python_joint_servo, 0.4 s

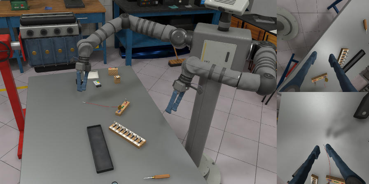R joints 31 102 -51 81 -84 63 -127, 404 -737 81, 33 1 -94, -94 7 -33, 22. L joints 88 1 -88 100 -139 98 138, 451 -170 123, 25 -22 -94, 89 -33 32, 46. Camera 1464 -39 878, -80 -25 -55, -33 94 4
right.servo_j([0.534, 1.780, -0.897, 1.409, -1.474, 1.107, -2.209])
right.gripper.move(0.022)
left.servo_j([1.532, 0.026, -1.529, 1.749, -2.419, 1.719, 2.408])
left.gripper.move(0.046)

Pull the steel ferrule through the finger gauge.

right.servo_j([0.514, 1.871, -0.834, 1.481, -1.623, 1.163, -2.101])
